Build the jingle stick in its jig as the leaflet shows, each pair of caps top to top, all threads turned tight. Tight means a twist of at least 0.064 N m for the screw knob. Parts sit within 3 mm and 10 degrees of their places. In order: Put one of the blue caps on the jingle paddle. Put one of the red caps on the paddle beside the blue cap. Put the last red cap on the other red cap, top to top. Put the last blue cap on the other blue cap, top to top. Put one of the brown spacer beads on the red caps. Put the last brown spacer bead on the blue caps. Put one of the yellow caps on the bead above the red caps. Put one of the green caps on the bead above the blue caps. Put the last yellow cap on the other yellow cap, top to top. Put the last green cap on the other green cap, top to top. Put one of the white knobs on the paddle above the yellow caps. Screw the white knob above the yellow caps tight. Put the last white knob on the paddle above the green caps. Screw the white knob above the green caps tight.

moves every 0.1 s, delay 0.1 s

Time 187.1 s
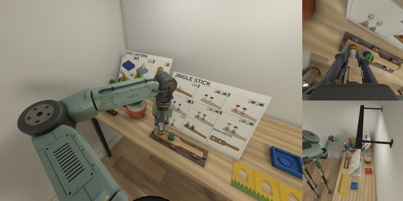C538 R510615347500600500598500479023e431560304

R500500500500550500500e500512503
R500500500500538500500
R500500500500524500500
R500500500500519500500
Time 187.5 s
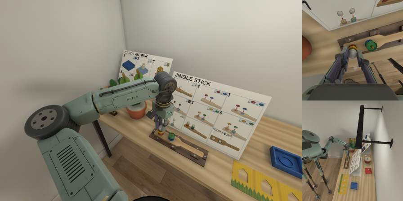C538 R510615347500600500563500422023e431565305

R500500500499518500500
R500500500499517500500
R500500500500519500500e499503500
R500500500500531500500
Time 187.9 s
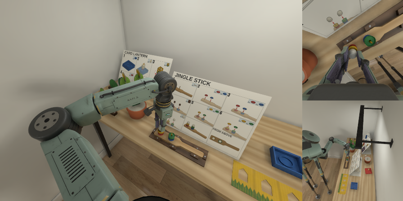C538 R510615347500600500537500407023e431567305

R500500500500543500500e501507502
R500500500500550500500e499494498
R499500500500552500500e499491497
R499500500500552500500
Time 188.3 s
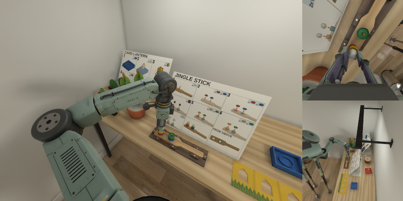C538 R510615347500600500485500401023e431568305

R500500500500552500500e500511502
R500500500500553500500e500500500
R500500500500552500500e500491498
R500500500500553501500
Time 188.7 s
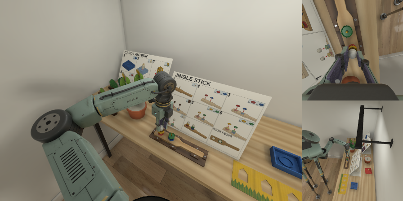C538 R510615347500600500421500438023e431569305

R500500500500552501500e500507502
R500500500500553500500e501497500
R499500500500552500500e500492498
R499500500500552500500e500497499
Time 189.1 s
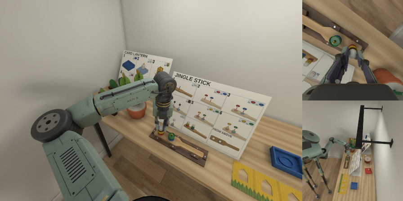C538 R510615347500600500401500510023e431568305

R500500500500548501510
R500500500500531501509
R500500500500509500500
R500500500500480500500
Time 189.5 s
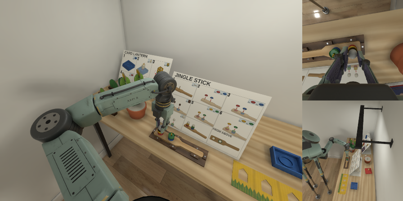C538 R510615347500600500427500568032e431569306

R500500500500458500500e500489498
R500500500500448500500
R499500499500447500500e499486496
R500500499500445499500
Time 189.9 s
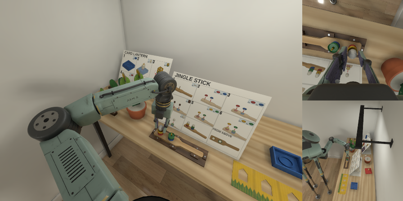C538 R510615348500600500404500526032e431566305

R500500500500446499500e501485496
R500500500500446500500
R500499500500446500500e501484496
R500500499500446500500e501484496
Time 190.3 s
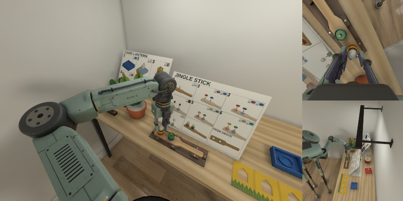C538 R510615347500600500413500450032e431560303

R500500500500447499500
R500500500500447499500e502484495
R500500500500446500500
R501499500500447500500e504482496
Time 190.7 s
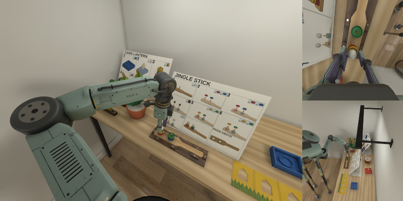C538 R510615347500600500485500401032e432552301

R501500500500447500500e500496499
R500500500500447500500
R500500500500446499500e500499499
R500500500500447499500e499503500
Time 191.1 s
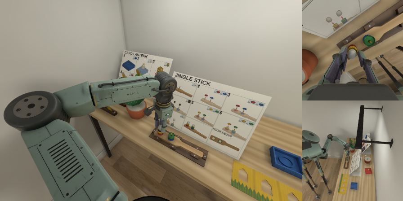C538 R510615347500600500551500414032e433550301

R500500500500447500500
R500500500500447500500e501505503
R501500500500447500500
R501500500500445499500
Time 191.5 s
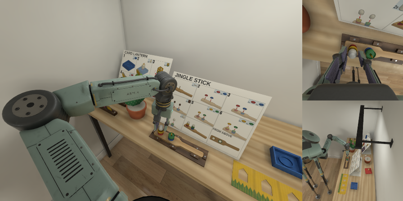C538 R510615347500600500596500473032e433550301

R500500501500446500500e500500500
R499500500500446500500
R500500500500450500483
R500500500500469500500
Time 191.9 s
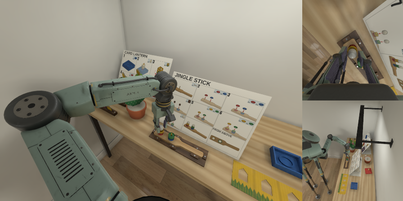C538 R510615347500600500582500558032e433548300

R500500500500488500500
hold
R500500500
hold
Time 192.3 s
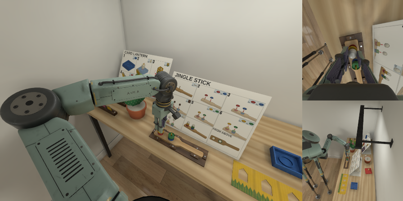C538 R510615347500600500569500572023e433548300

hold
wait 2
R500500500500521500500
R500500500500542500500
R500500500500551500500e496517504
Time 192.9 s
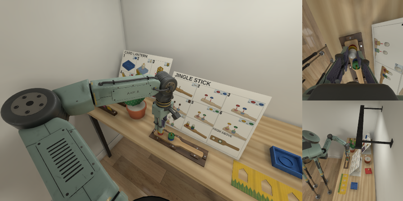C538 R510615347500600500577500564023e433549301

R500500500500552500500
R500500500500553500500e498515504
R500500500500553500500
R500500499500553500500e498514503
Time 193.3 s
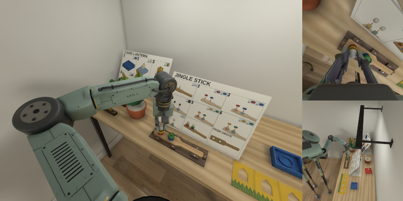C538 R510615347500600500600500494023e432556303

R500500499500553500500
R500500500500552500500e500511503
R499500500500552501500
R499500500500553500500
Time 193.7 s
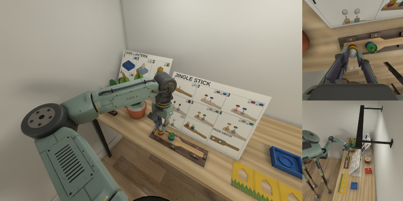C538 R510615347500600500568500427023e431562304

R500500500500553500500e500513503
R500500500500552500500
R500500500500553501500e502510504
R500500500500553500500e500495499
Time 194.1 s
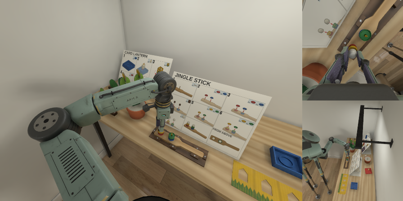C538 R510615347500600500488500401023e431569306

R500500500500551500500e500490498
R500500500500548500500
R500500500500543500500
R500500500500538500500e500506501
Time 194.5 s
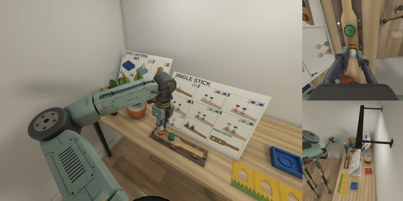C538 R510615347500600500426500433023e431569306

R500500500500535500500e500495499
R500500500500533500500e498487496
R500500499500530500500
R500500499500529500500
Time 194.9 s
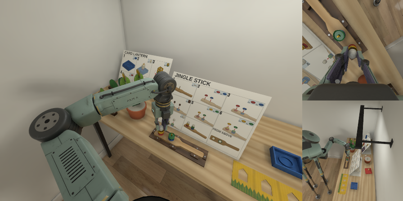C538 R510615347500600500404500472023e431567305

R500500500500528500500e500505501
R500500500500526501500
R500500500500522501500
R500500500500519500500
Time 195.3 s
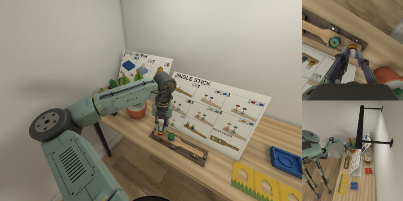C538 R510615347500600500401500513023e431568305

R499500500499517500500
R499500500500513500500
R500500500500508500500
R500500500500504500500
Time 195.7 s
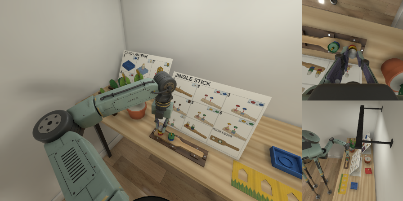C538 R510615347500600500407500536023e431571306

R500500500500502500490
hold
hold
hold
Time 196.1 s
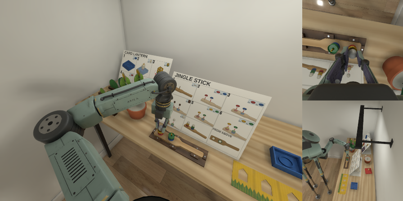C538 R510615347500600500408500540023e431571306

hold
R500500500500506500500
R500500500500511500500e500500500
R500500500500509500500
hold
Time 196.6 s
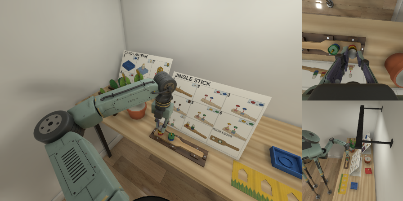C538 R510615347500600500412500548023e432571306

hold
R500500500500501500513
hold
hold
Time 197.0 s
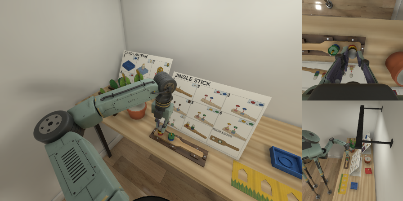C538 R510615347500600500413499550025e431571306

hold
hold
hold
R500498500499499500503
R500491500499496499500e500484497
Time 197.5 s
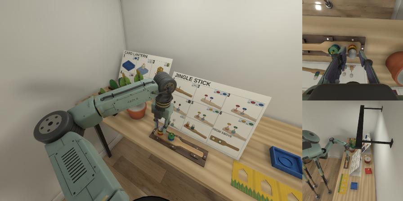C538 R510615347500600500413500550036e432571306

R500481502499493499500e501470495
R501472511499489499500e506471500
R502466522499486499500e511477506
R503465532498484499500e516480511
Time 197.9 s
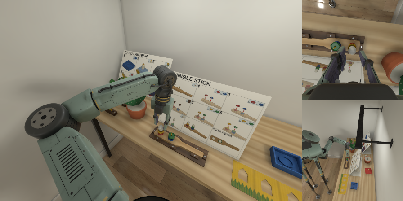C538 R510608349501600499409501541039e432562306

R503464537498484499500e521480514
R503464540498484499500e524480515
R503465540498484499500e526481515
R502468542498484499500e529483516
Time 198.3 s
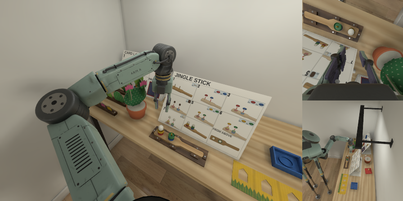C538 R511592364503600496402504519039e441553311

R501470544499484500500e532485517
R499475547499484500500e535487518
R497481548498484500500e538492518
R494492551498483500500e542497520
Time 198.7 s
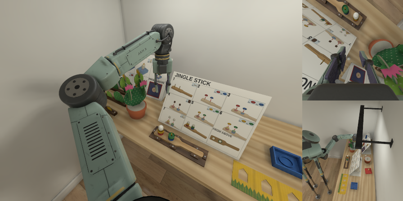C538 R511580382506600494400505496039e454547319

R493504551498484500500e545503520
R494516547499484500500
R498526540499484501500
R507536528498484501500
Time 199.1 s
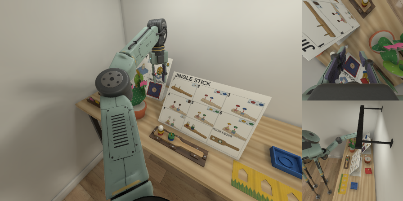C538 R508579403509599491404506471039e474548328

R516543518498484501500
R521546507498484501500
R523544500498484501500e494520505
R519537498497484501500e496516502
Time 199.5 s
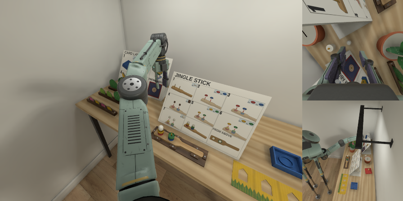C538 R514596411510599489414504450039e483557333

R515532498497484500500e497514503
R509523499498487500500
R504514500498491500500
R501507500
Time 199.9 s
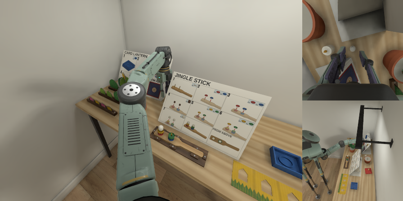C538 R520610410512598487428500431039e482564334

R500503500500499500500
R499501500
hold
hold
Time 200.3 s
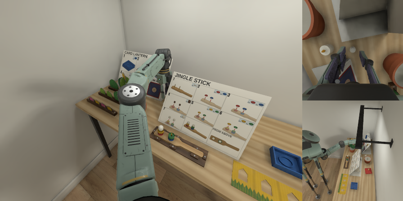C538 R520612410512598487430500429039e481564334

hold
Re501493499
Re502486498
Re503482497
Re504482497
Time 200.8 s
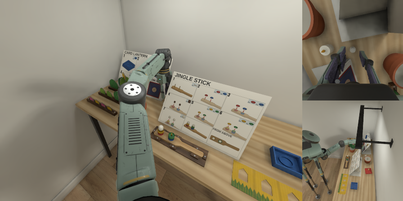C538 R521611410512598487429500429039e482561334

R500500500e505482497
Re506484497
Re507485497
Re509485497
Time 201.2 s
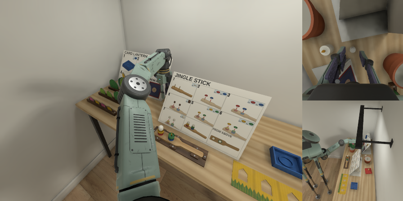C538 R521612410512598487429500429039e484554333

Re510486497
Re511487497
Re512488497
Re512489497
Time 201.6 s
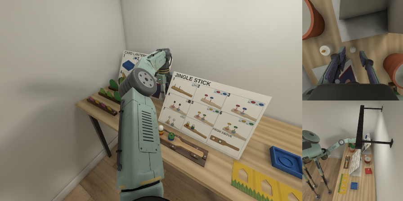C538 R520611410512598487429500429039e489547331

hold
Re505496499
hold
hold
